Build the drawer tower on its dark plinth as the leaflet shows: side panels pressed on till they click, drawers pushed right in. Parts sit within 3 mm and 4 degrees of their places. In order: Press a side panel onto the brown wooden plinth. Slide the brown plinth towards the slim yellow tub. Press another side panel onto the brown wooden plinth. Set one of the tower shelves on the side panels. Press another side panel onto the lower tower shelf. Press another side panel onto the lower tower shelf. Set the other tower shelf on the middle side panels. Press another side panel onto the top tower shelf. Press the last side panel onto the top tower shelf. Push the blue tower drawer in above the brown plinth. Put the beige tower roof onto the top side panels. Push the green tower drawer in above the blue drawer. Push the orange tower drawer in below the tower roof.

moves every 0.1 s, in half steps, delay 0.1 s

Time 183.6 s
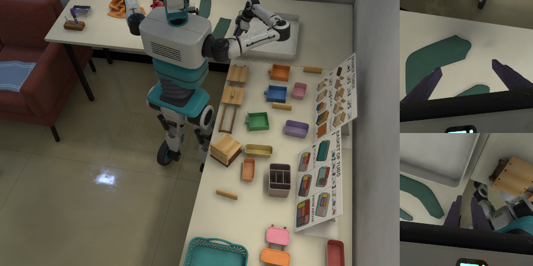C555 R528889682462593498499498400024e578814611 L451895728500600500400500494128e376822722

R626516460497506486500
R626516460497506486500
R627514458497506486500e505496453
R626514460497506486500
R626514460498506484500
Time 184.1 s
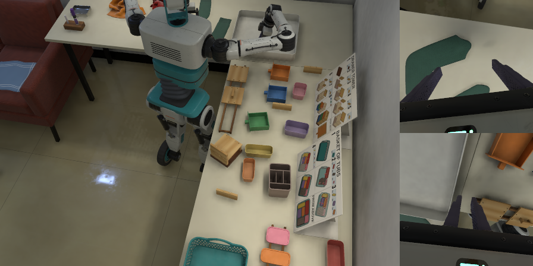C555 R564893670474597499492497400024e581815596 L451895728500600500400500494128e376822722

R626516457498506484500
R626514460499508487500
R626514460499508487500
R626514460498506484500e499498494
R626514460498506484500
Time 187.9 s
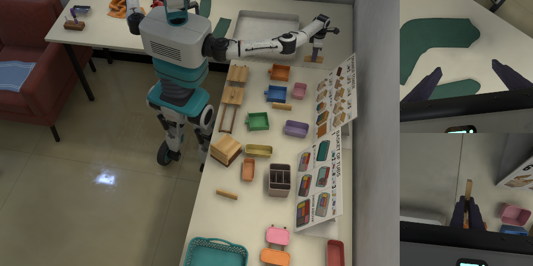C555 R631891648501600500482500402010e581815592 L452897742500600499413500450128e379823723

R398480537499480502500 L504510551502450501500
R387496542499478502500 L503510538500464500500
R386496544499476502500 L500508524501478498500
R385496541501476503500 L499504512503490499500
R384498540501478503500e499492512
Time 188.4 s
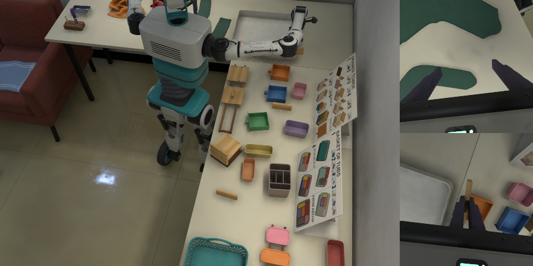C555 R601887660501600500503500400010e581813587 L452899751500600500432500426128e383824724

R385500541501478503500e500490522
R386498544501478503500e499490533 L500500500500500500500
R384498542501478503500 Le502492501
R385500541499478502500
R391506540499478502500
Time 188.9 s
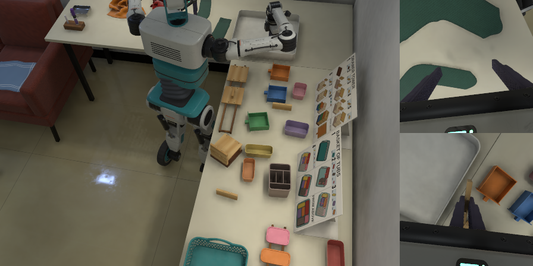C555 R569887671501600500524499403010e580810598 L452899751500600500432500426128e383824724

R403514536501480503500
R437522522501488503500
R472526510502494501500
R491518503
hold
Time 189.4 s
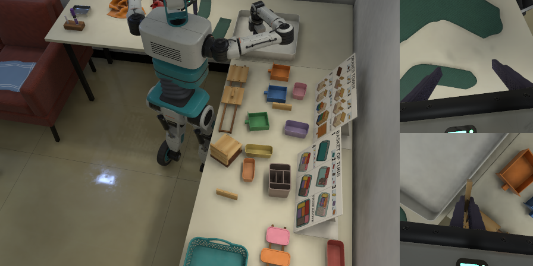C555 R554892676500600500534500406010e579811607 L452900751500600500432500426128e383824724

R500500500
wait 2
B498500495
B495500487
B492500478
R501500498 L501498498 B489500469
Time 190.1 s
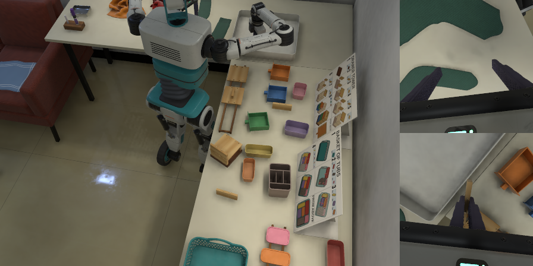C555 R555892672500600500531500405010e578812600 L455900749500600500430500428128e386824724

R501500498 L503498499 B486501460
B483501453
B481501446
L501500498 B479501440
R501500498 B476501434
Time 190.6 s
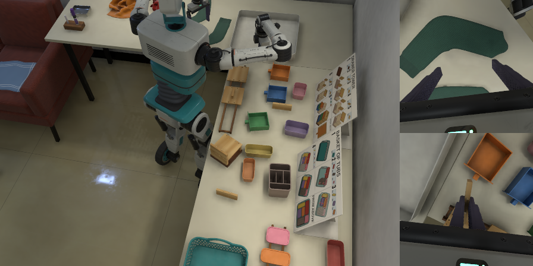C555 R560892644500600500514500401010e569812566 L476899737500600500419500442128e405824725

B475501429
B474502425
B473502423
B472502422
B472502422
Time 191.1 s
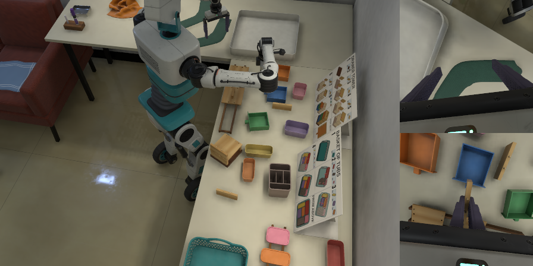C555 R557892597500600500485500401010e542812519 L503900711499600500406499467128e431824719

B472502422
B473502423
B474502426
B475502430
B477502435
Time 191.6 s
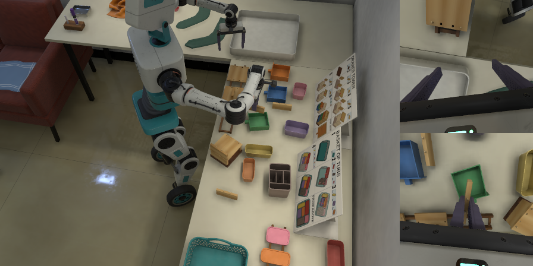C555 R539892552500600500457500410010e503812483 L521900677499600500400499496128e455824706

B479501441
B482501447
R500500500499500502500 B484501454
B487500462
R501500503 L501500503 B490500471
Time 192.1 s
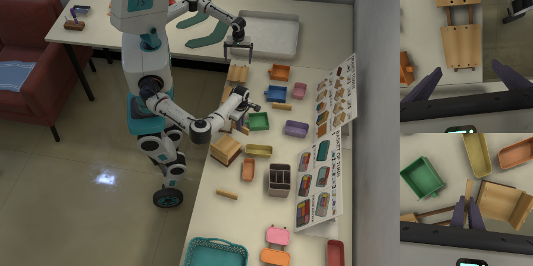C555 R520892525500600500439500421010e472812465 L528899651500600501402500517128e469824694

B493500479
B496500488
R501500503 L499500502
hold
hold
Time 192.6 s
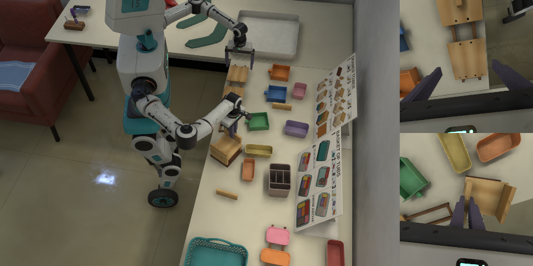C555 R514892519500600500435500424010e466812463 L529899644500600501403500523128e471824691

hold
L500500500
hold
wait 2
R497500501
hold
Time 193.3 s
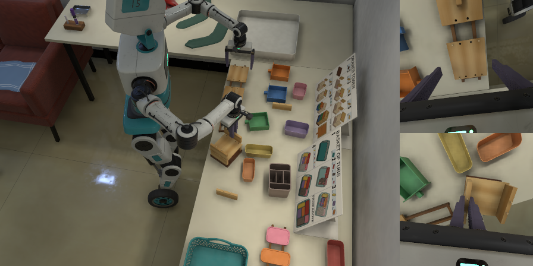C555 R514892519500600500435500424010e466812463 L529899644500600500403500523128e471824691

hold
hold
R502508501500498500500 L496516499
R502516501 L493534500500498500500
R500516500 L493556503
R500514500 L494568501
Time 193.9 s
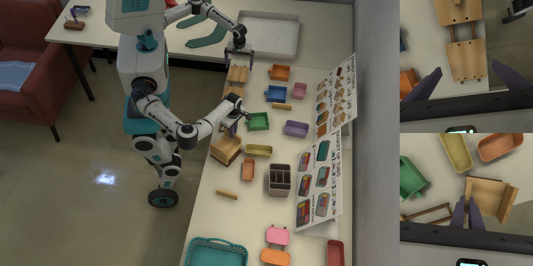C555 R514895519500600500436500424010e466813463 L528905644500600500402500522128e470827691

R500512500 L496558499
R500510500 L500538500
L500518500
L500506500
hold
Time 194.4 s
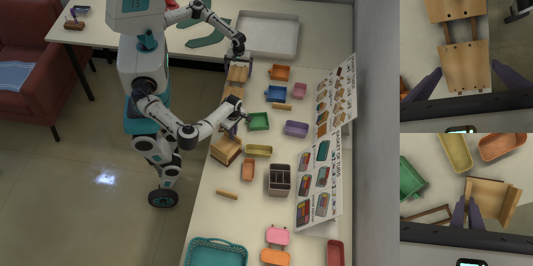C555 R514897519500600500436500424010e467813463 L527916644500600500402500522128e470831690

L500500500500500500470
R500500500
hold
hold
hold
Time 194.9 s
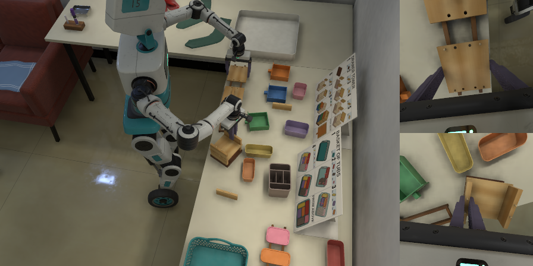C555 R514897519500600500436500424010e467814463 L527916644500600500402500522111e470831690

hold
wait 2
R500508500
R500514500
R500516500
R500518500
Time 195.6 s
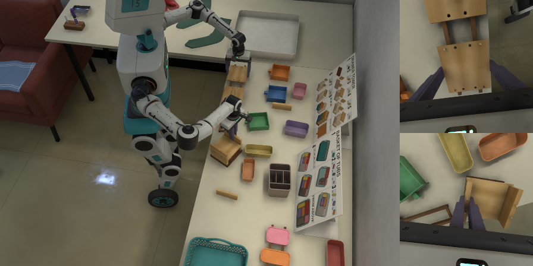C555 R514898519500600500436500424010e467814463 L527916644500600500402500522111e470831690

R500518500
R500516500
R500510500
R500504500
R500502500
hold
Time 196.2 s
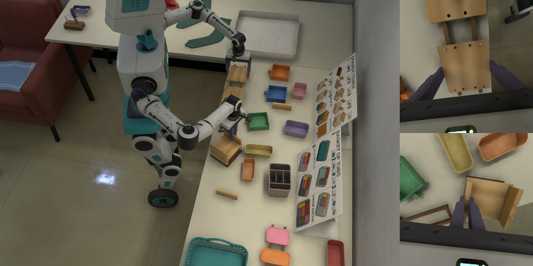C555 R514898519500600500436500424010e467814463 L527916644500600500402500522111e470832690

hold
R500502500500500500514
hold
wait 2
R500490500 L500490500
R500472500 L500474500
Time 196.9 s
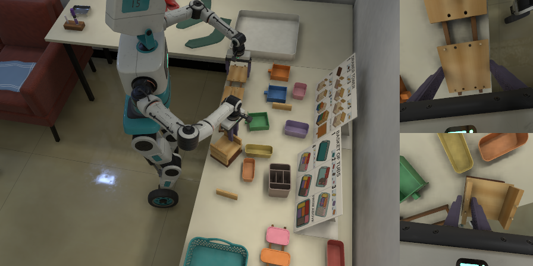C555 R514898519500600500435499424024e467814463 L527916644500600500402500522111e470831690

R505446506501494498500 L499448497
R515420517502482497500 L499418494e499460509
R529430532503466492500 L494412474500496500500e504456501
R543472546502450489500 L484426438500488500500e517470482
R552508555502440487500 L480448409501484503500e530482463
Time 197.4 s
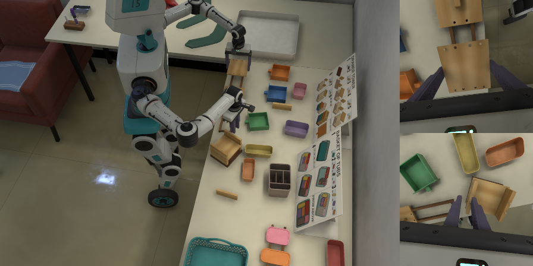C555 R519882524505600502452504412024e469808466 L526898640501600500402501519111e472823690

R554528556500438486500 L477466395501484503500e538488448
R554532556500440483500 L475472387500484500500e540488440
R551534556500440483500e530518537 L473476387500482500500e536488433
R552534555497442483500 L473478390500482500500
R552530552495444482500 L477478395500484500500
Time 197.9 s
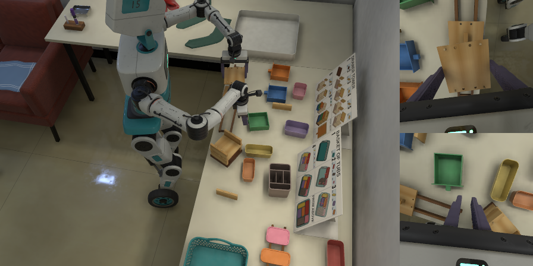C555 R534890540516599507509506401024e479812477 L519888610500600501400500502111e483819672

R540528544496452485500 L480484416499486502500
R527518531498468489500 L486488442497490501500
R516510516500482493500 L492494468498496499500
R505504506 L498496489
L499498497
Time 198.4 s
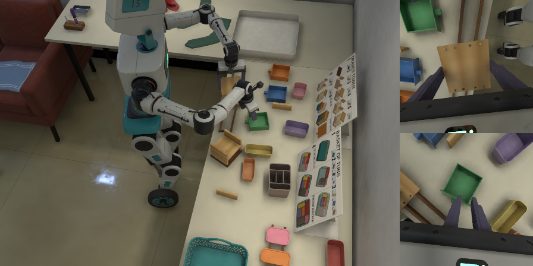C555 R542895549523597511542500409024e482815482 L515885592500600501400500493111e486819662

L500500500
hold
B501500497
B503500490
B506500479
R501502498 B508500467
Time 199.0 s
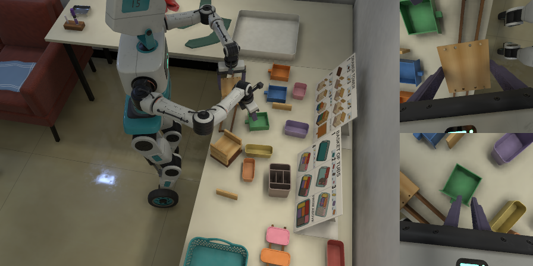C555 R542895546523597510539500408024e480815480 L516885590500600500400500495111e490819659

L501500498 B511499456
R499500497 B514499447
R499500497 L499500497 B516499440
B517499434
B518499429
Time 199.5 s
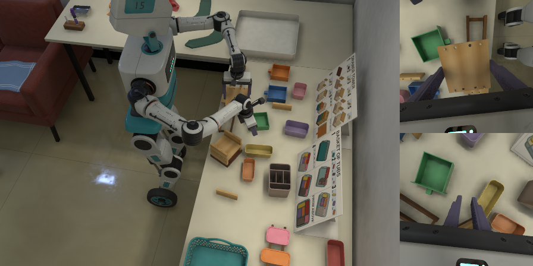C555 R540895518525597506520500402024e465815464 L523885567500600501401500515111e512819637

R498500499 B519499425
B519499424
B519499425
B519498427
B518498431
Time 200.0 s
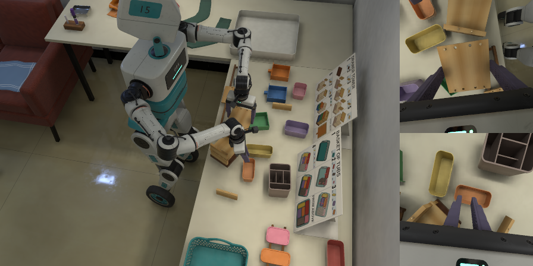C555 R526895479525597498491501400024e439815450 L524885531500600501410500543111e534819601

B516499437
B514500444
B512500452
R502500501 B510499461
R502500501 B507499472
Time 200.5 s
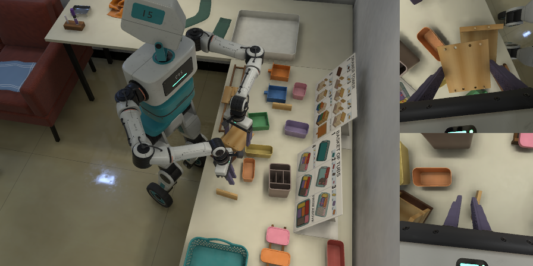C555 R509895454524597493470501405024e419815444 L518885505500600501421500562111e543819573

B504500483
R502498504 L502498504
hold
hold
L498500499
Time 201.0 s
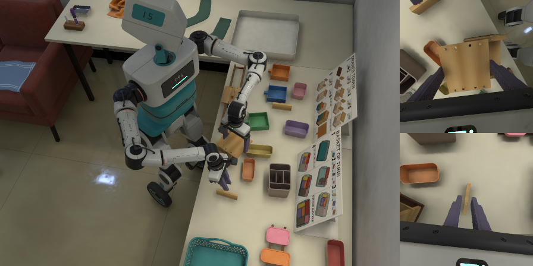C555 R505895450524597492466501406024e416815444 L516885500500600500424500565111e544819570

hold
hold
hold
L499500497
L498502496
L499502497500502500500
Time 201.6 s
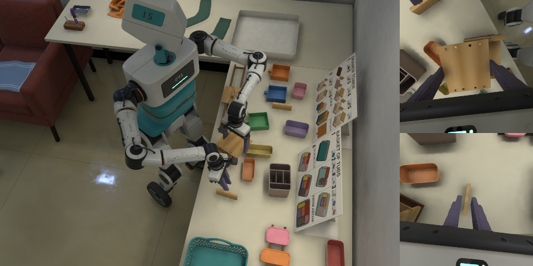C555 R505895450524597492466501406024e416815444 L516885500500600501424500565111e544819569

hold
hold
hold
R498518499 L488500511
R498542496 L473502523500498500500
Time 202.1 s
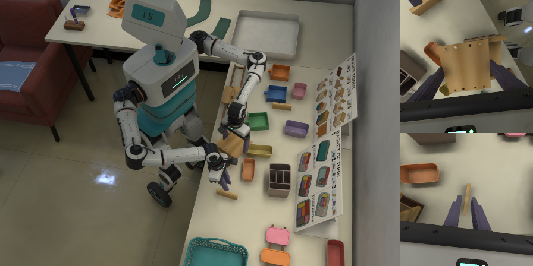C555 R505897450524597492466501406024e416816444 L515886500500600500424500566111e544819569

R498566496498500499500 L461504532
R499580497 L456508536
R500568500 L464514529
R500544500498500499476 L477520520
R500520500 L488520511
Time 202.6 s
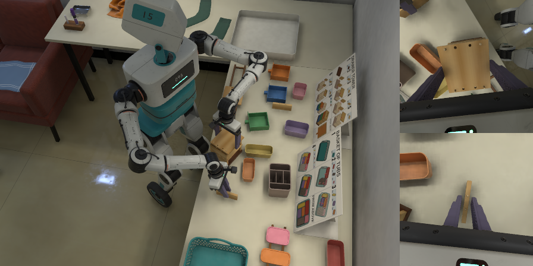C555 R505914449524597491466500406024e418824445 L506889508501600500424500565111e545821571

R500506500500500500500 L495516504
R500500500 L500514500
L500514500
hold
hold
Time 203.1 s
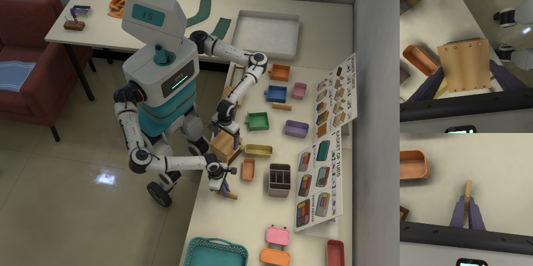C555 R504915449524597491466500406010e418825445 L505892509500600500424500565111e545823572

hold
hold
hold
L500500500500500500517
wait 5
L500492500
